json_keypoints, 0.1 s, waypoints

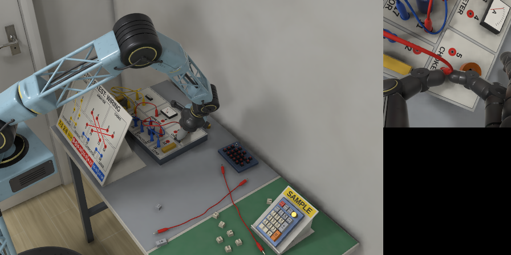R 722 -65 62, -1 47 -88, 91 36 18, 3, tips 0 -15 157, 30 94 176, 0 11 163, -30 94 176. Base. Camera -204 -1207 1358, 49 58 -65, 76 -64 1
{"arm": {"points": [724.1, -122.2, 168.1, 712.0, -69.5, 60.4, 732.8, -61.2, 64.5], "thumb": [0.0, -14.9, 156.9], "index": [30.3, 93.9, 176.3], "middle": [0.0, 11.2, 162.5], "ring": [-30.3, 94.3, 176.3]}, "base": [0.0, 0.0, 0.000]}

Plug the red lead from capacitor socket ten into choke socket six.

{"arm": {"points": [724.9, -123.2, 167.7, 711.7, -71.1, 59.7, 734.7, -61.9, 64.3], "thumb": [0.0, -15.9, 156.9], "index": [30.3, 94.9, 176.4], "ring": [-30.3, 94.7, 176.2]}, "base": [0.0, 0.0, -0.001]}
